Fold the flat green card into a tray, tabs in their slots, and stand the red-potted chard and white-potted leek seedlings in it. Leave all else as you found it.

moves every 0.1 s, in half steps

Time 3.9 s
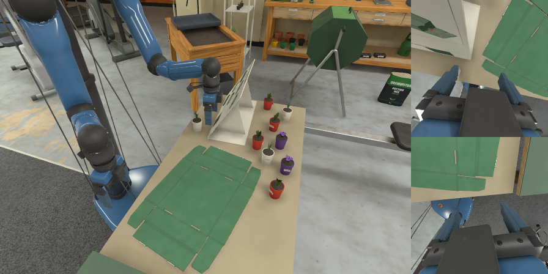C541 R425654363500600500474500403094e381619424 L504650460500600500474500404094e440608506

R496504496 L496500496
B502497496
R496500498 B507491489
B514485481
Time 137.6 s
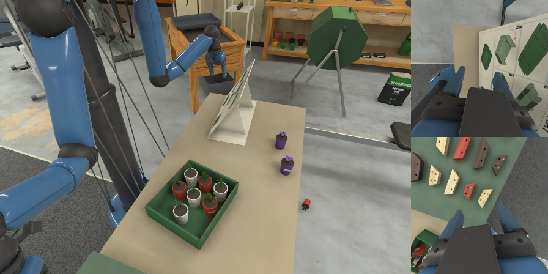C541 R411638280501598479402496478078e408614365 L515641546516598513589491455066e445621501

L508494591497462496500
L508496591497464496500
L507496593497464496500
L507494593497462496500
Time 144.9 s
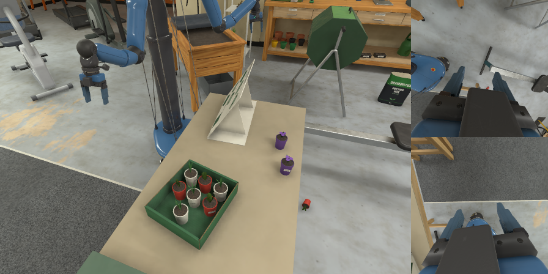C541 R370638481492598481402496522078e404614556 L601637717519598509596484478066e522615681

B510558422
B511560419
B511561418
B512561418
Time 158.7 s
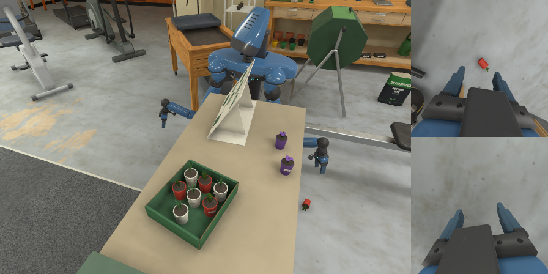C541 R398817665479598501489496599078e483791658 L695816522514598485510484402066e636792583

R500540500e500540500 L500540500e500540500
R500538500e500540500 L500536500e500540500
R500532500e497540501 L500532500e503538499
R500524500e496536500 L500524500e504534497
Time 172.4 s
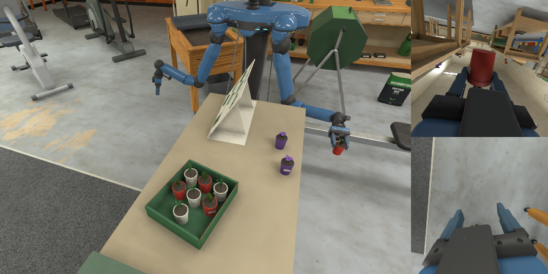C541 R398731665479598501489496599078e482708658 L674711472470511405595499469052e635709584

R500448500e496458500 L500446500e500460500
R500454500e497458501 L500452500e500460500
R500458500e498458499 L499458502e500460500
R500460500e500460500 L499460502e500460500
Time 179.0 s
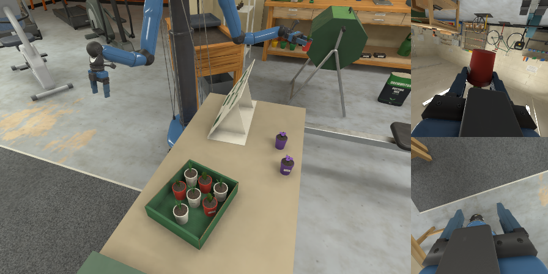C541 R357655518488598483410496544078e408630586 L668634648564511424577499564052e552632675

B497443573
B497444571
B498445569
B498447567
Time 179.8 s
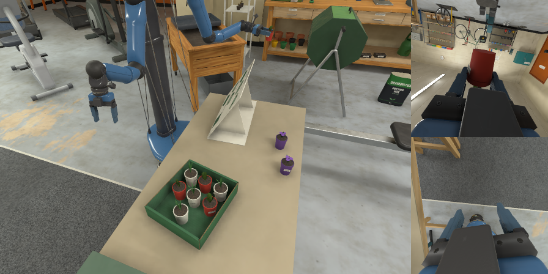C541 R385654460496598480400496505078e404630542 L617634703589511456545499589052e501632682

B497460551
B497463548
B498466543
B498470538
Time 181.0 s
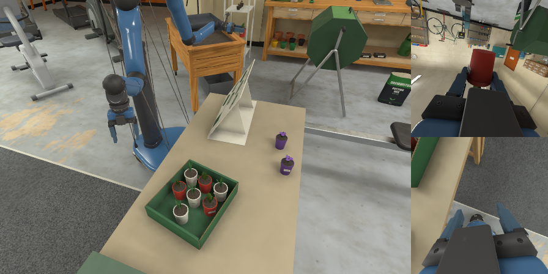C541 R415655429501598479403496478078e411630514 L573634726598511481519499598052e467632674

B502491500
B503483500
B504474500
B505466500
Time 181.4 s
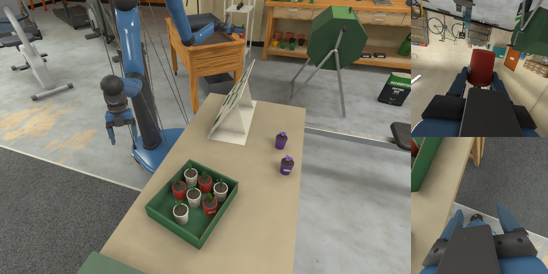C541 R414654424501598479403496477078e410630507 L572635721598511481519500598052e465632668

B507460500
B508454500
B509449500
B510444500
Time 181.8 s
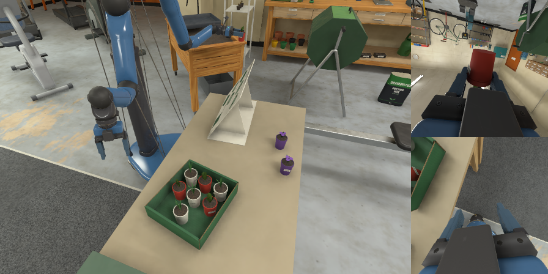C541 R410654403501598479403496478078e406630487 L568634700598511481519499598052e462632648

B510441500
B510436498
B511433500
B512432500
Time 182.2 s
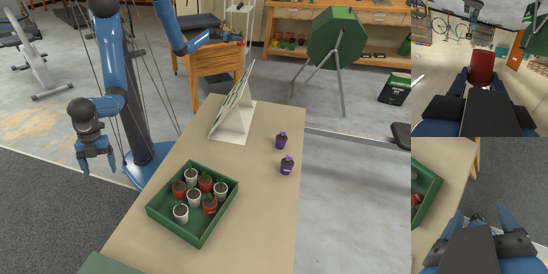C541 R405652378501598478403496478078e401629458 L563635675598510481519500598052e456633619

B512432500
B512434500
B511437501
B511440502
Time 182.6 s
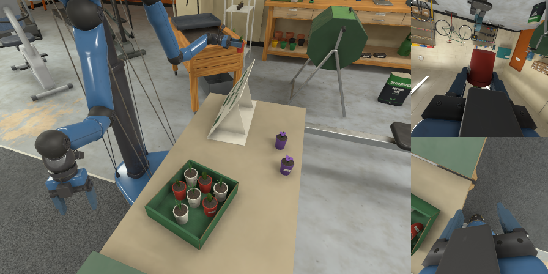C541 R400654346501598479403496478078e395629429 L559634642598511481519499598052e450633589

B511441503
B509445499
B507450498
B506456499
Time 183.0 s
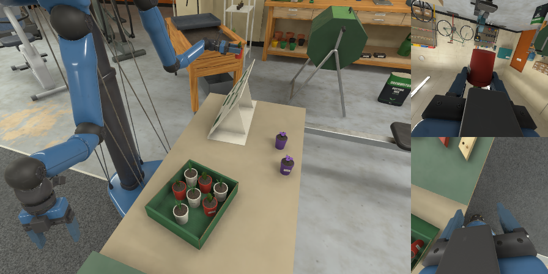C541 R395655321501598479403497478078e390630405 L553633618598511481519499598052e444633564

B506463500
B506471500
B505478500
B503485500
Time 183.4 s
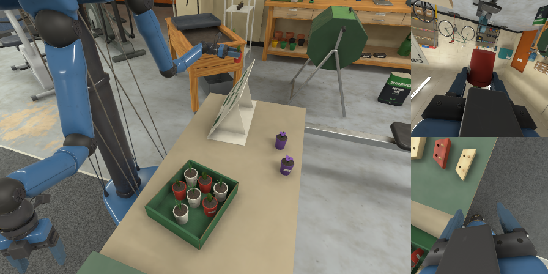C541 R393654308501598479403496478078e387630391 L551635605598511481519499598052e442633550

B501492500
hold
hold
hold
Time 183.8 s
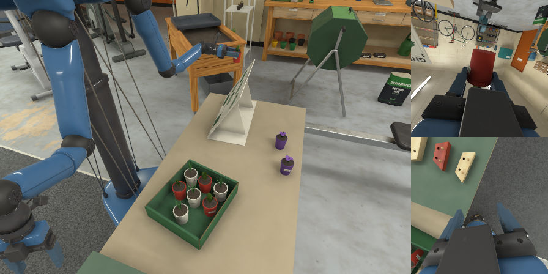C541 R392654307501598479403496477078e387630390 L550634605598511482519499598052e441633550

hold
hold
hold
hold
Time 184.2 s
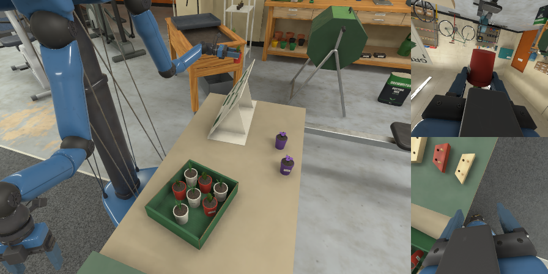C541 R392654306501598479403496478078e387630390 L550634603598511481519499598052e442633549

hold
hold
R504500506 L498504495500502500500 B500500500
R519498525498492499500 L483508454499514502500
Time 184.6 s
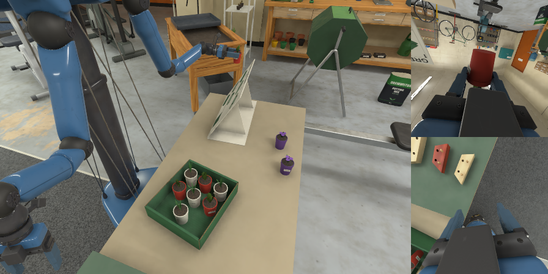C541 R392654306501598479403496478078e387630390 L550634602598511481520499598052e442633549

R534498544496486498500 L468512408498524504500
R540498554496484498500 L459512390498530504500
R541498556496484498500 L458512387499532502500
R543498557493482496500 L460512388499532502500
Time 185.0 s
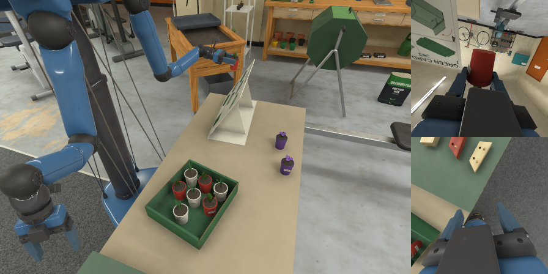C541 R400653316504597477405496468078e389634400 L544637584592513464536501593052e436635541

R543496557493482496500 L460514388498532504500
R541496556493484496500 L457514389498532504500
R541496556493484496500 L457514389498532504500
R541498556495482497500 L457514389498532504500
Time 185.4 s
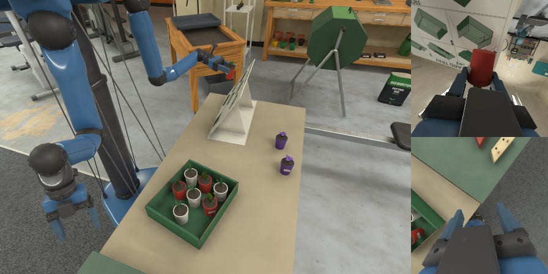C541 R410651329509595471410496457078e389637414 L535640560581515443557503582052e430637533

R541498556495482497500 L457514389498532504500
R544498555496484496500 L459514390499532502500
R544498555497484496500 L459514390499532502500
R541500556499484497500 L459516390498532504500
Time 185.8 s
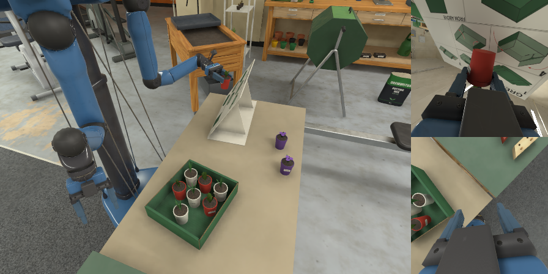C541 R421650343515594469417495444078e387637424 L526643533563516424576506565052e425637526

R541502556499482497500 L458516392498530504500
R541502556502482496500 L458516392498528504500
R541502556504484497500 L458518392499528502500
R541504556503484499500 L457518394499526502500
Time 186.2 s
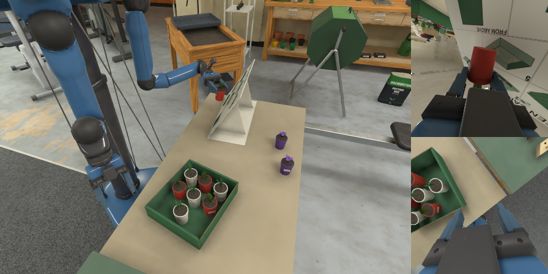C541 R430649355520594471424496435078e383637431 L518646513547517414587509549052e418637523

R543504557501482498500 L456518395499524502500
R543504557504482497500 L453520396498522499500
R541502556504482497500 L452522400498518499500
R541502556504484497500 L451524402498514499500
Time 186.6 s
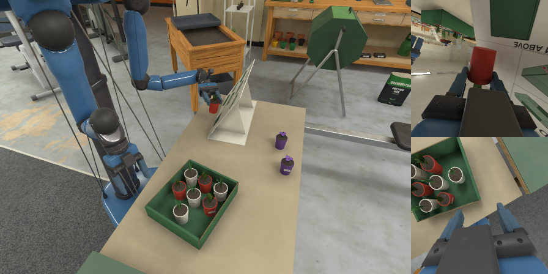C541 R440650368524594475433497426078e379637433 L509651490532516407594509533052e411636523

R542502559503484499500 L451526402499510497500
R542502559503482499500 L450528403500506496500
R541502556503482499500 L452530404498504495500
R541502556503482499500 L453532405498502495500
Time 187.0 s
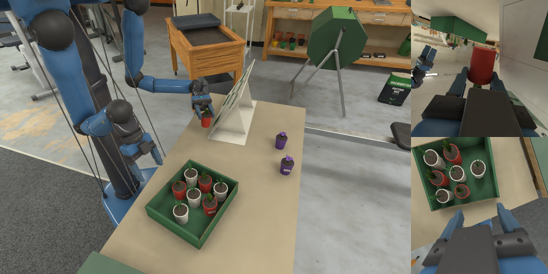C541 R451650382527594480444499417078e377637432 L497657467525515404596507527052e402635528

R543502557503482499500 L453534405498500495500
R543502557503484499500 L455536406499498493500
R543502557503484499500 L458536405497498492500
R543504557503482499500 L458536405497498492500
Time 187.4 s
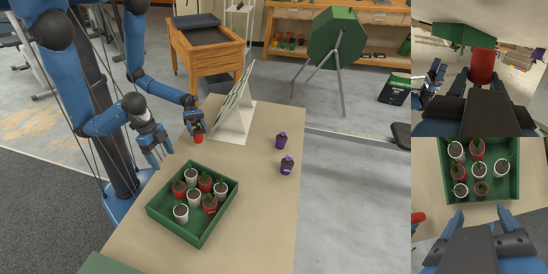C541 R460650394529594484454499411078e379637428 L489663449526513404596504527052e403634537

R543504557503482499500 L461538412499498493500
R543502557503484499500 L474540445500498496500
R539502551501484498500 L490540479
R522502531 L497536496
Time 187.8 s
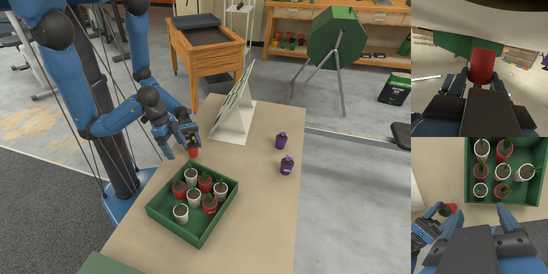C541 R470650407531594489466500406078e384637426 L483672435528511405596500528052e410635539

L496532498
L496522498
L497514496500500500522
R497502496502498501500 L496514498
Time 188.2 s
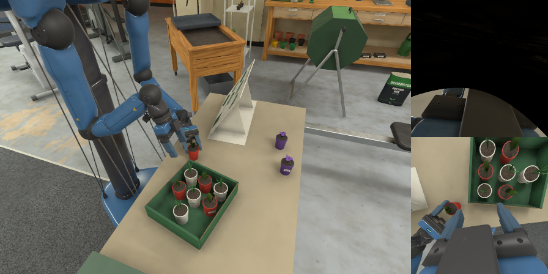C541 R472650410532594490468501405078e384637425 L483676435528510405596500528052e412636537

R499502497
R501502498500500500500 L496514498
hold
hold
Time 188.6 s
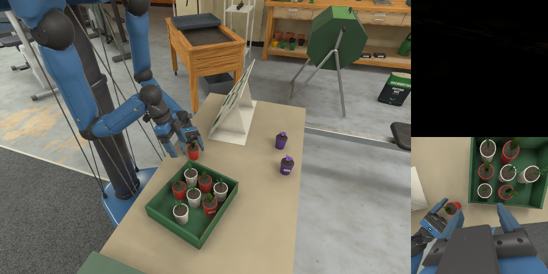C541 R472650410532594490468501405078e385637425 L483678435528511405596500528074e412636537

hold
hold
hold
hold
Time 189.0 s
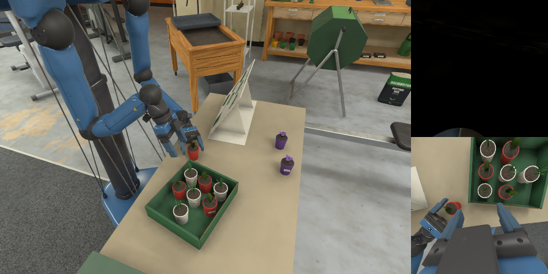C541 R472650410532594490468501405078e385637425 L483678435528511405596500528074e412636537

hold
hold
R496502496 L495504497
L494504495
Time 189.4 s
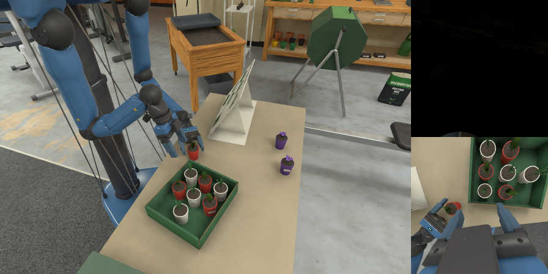C541 R472650409532594490468501405078e385637425 L483678435528511405596500528074e412636537

hold
hold
R496504498 L496500500501500498510
L491492518
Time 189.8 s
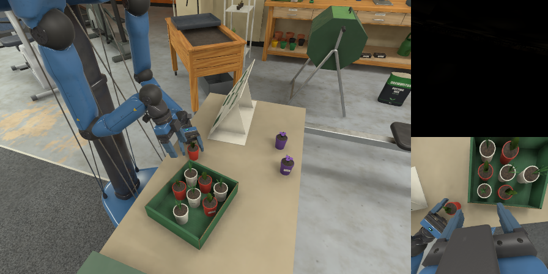C541 R472650409532594490468501405078e384637425 L482678434528511405596500528074e412636537

R497502501 L485482539
R505500518 L481476547
R513502536501500503500 L486474547500500500510
R516502544 L508466555499500502500
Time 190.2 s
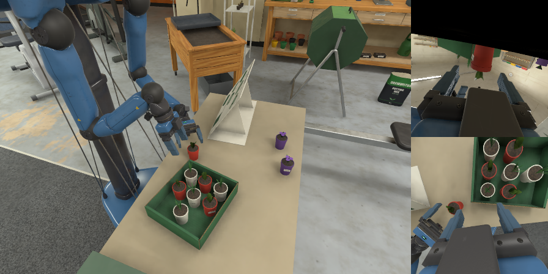C541 R473650414531595490468501405078e386637425 L480673444528511405596500528094e403634541

R518502545 L532460565499502506500
R516502544 L542458568501502507500
R517502542501500498500 L542458568503502508500
R516502544502500496500 L543456571501502507500
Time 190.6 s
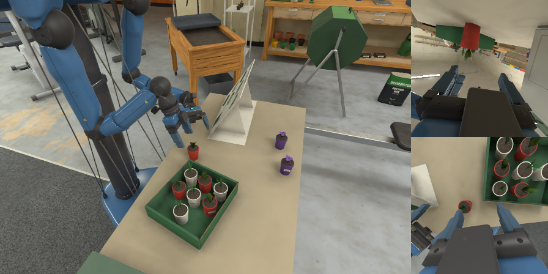C541 R478650424531595490468501405078e390637425 L488664459526513404596504527094e397633533

R514504543 L545456571502500505500
R515514541502500501500 L547462572502498505500
R514524538502500505500 L553468573500496504500
R513528536501500507500 L556474572501494503500
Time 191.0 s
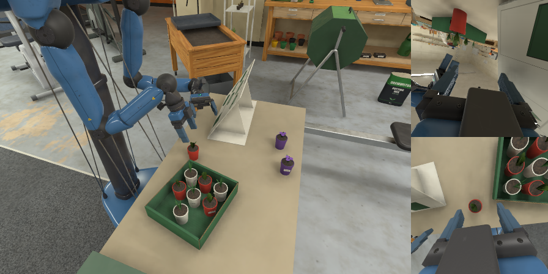C541 R481652433530595491468501405078e394637426 L499655476527515405596509528094e403635524

R512528530501500507500 L551476568501494503500
R506518519 L532484543
hold
R496500498500498500500 L498500499
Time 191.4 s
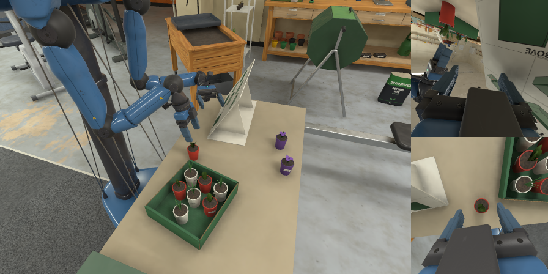C541 R484656438526596491468500405078e396637427 L506652486529516406595510531094e409636523

R495500497
hold
hold
hold
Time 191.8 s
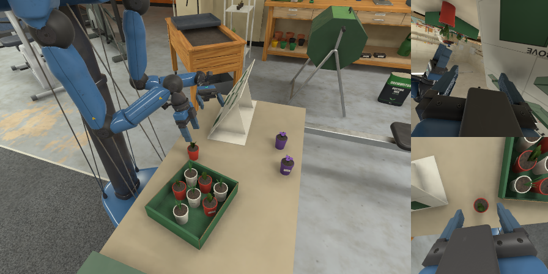C541 R483656438526596491469500405078e396637427 L506652485529516406595510531094e409636523

hold
L501500498
hold
hold
hold
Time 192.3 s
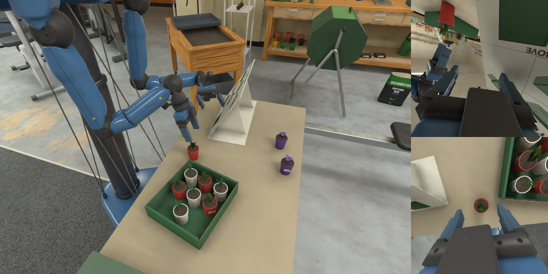C541 R483656438526596491469500405078e397637427 L507652485529516406595510531094e410636523

R496540498
R496580498 L496500498
R496596498
R496588498
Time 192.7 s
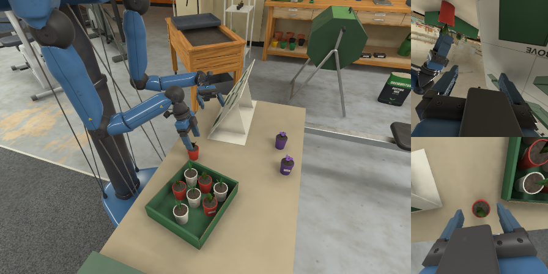C541 R484670438526596491469500405078e392637426 L507652485529516406595510531094e410636523

R496562498
R496534498501500498473
R496516500
R496508500
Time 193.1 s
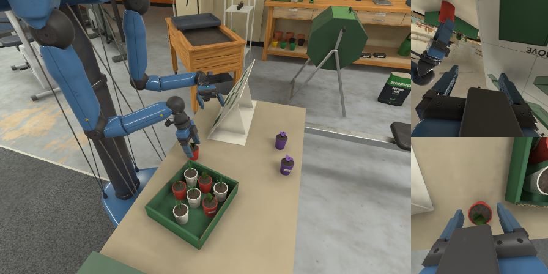C541 R483679438526596491469500405078e389637426 L507652485529516406595510531094e410636523

R498504499
hold
hold
R498500499500500500497
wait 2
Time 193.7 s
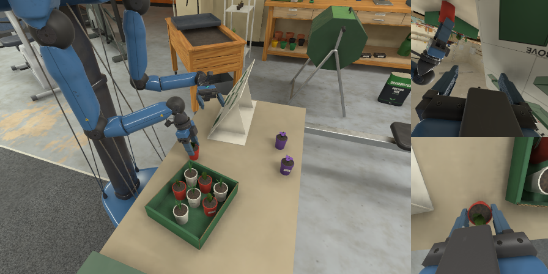C541 R483679438526596491469500405052e389637426 L507652485529516406595510531094e410636523

hold
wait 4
R486464488500502500500
R468432475500504500500
R444436456500506500500
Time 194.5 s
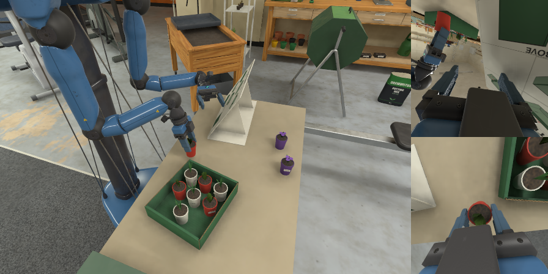C541 R479670434526596491467500406052e387637425 L507652485529516406595510531094e410636523

R424452442500508500500
R416460436500510500500
R415464433500510500500
R414474430500510500500
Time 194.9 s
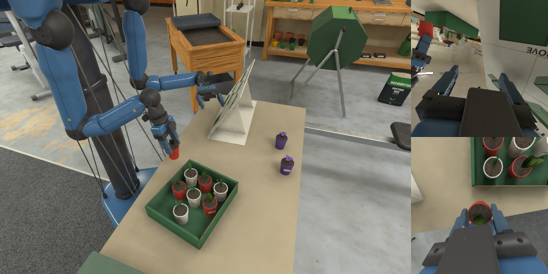C541 R461661421526596489460501408052e373636425 L506652485529516406595510531094e410636523

R418486428499510502500
R441496421499510502500
R471500410500510500500
R501502400500510500500
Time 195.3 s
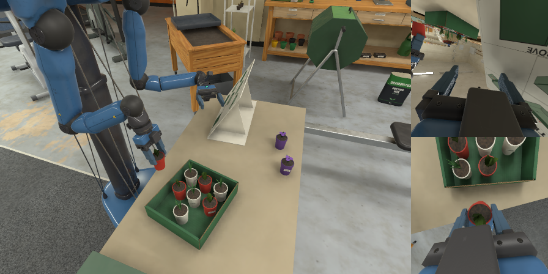C541 R451659406525596488455501411052e364634431 L506652485529516406595510531094e410636523

R522504393497510501500
R531504388497510501500
R533502389500510500500
R530500390500510500500
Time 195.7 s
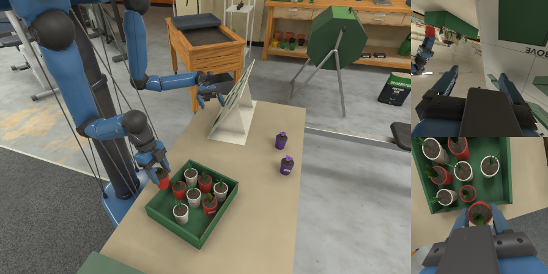C541 R459659380524596486448501415052e381637429 L507652486529516406595510531094e410636523

R527500397498508499500
R517500435
R504502475499502502500
R497502496
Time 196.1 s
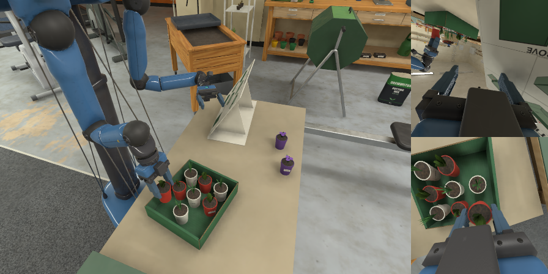C541 R462659369523596485445500416052e390637422 L506652485529516406595510531094e410636523

hold
hold
hold
R499504497
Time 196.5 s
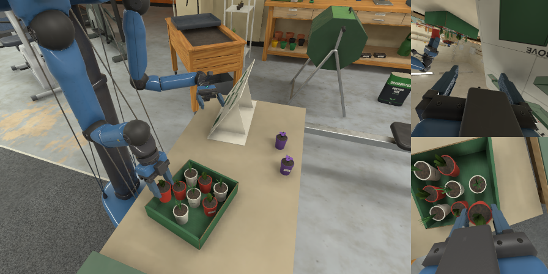C541 R462659369523596485445500416052e390637422 L507652485529516406595510531094e410636523

hold
R498502499
hold
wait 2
R498542499
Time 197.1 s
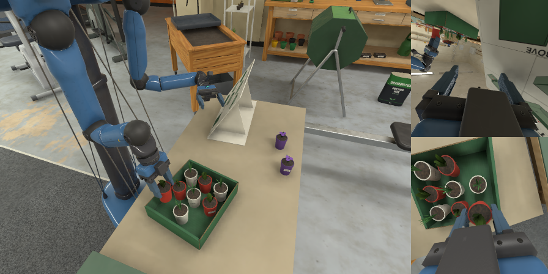C541 R462659369523596485445500416052e390637422 L507652485529516406595510531094e410636523

R498580499
R496584498
R496566498
R496542500
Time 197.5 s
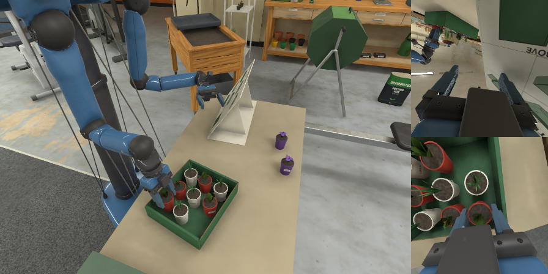C541 R462674369522596485445500416052e386637425 L507652485529516406595510531094e410636523

R496522500499500497514
R498512499
R498506499500500500500
hold
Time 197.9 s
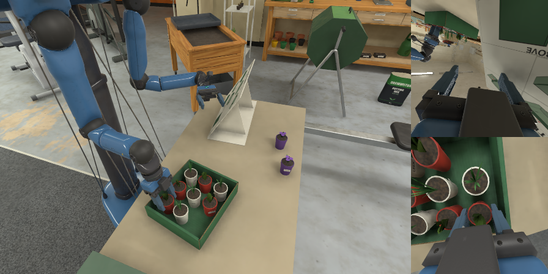C541 R462678369523596485445500416052e385637426 L506652485529516406595510531094e410636523

hold
hold
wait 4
R497502496
hold
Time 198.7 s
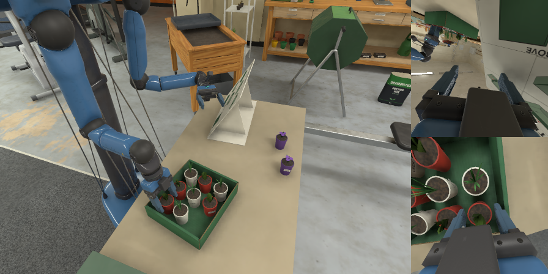C541 R462678369523596485445500416066e385637426 L507652485529516406595510531094e410636523

R496502498
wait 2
R496454498
R496406498500500500528
R496390496497500496500
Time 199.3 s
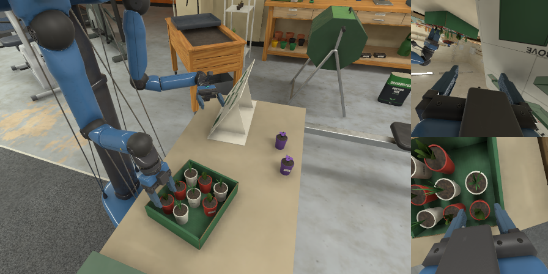C541 R462668369523596484445500416066e387637424 L506652485529516406595510531094e410636523

R488398487496500494500
R465412467491500491500
R446432451489500490500
R458464463492500494500
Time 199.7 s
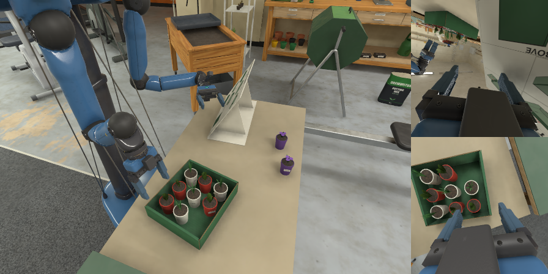C541 R455648363529593479445498416092e389637422 L507652485529516406595510531094e410636523

R483490485
hold
hold
hold
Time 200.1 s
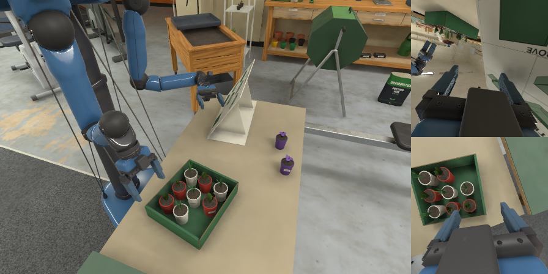C541 R454647361530593477445497416094e389637422 L506652485529516406595510531094e410636523

hold
hold
hold
hold
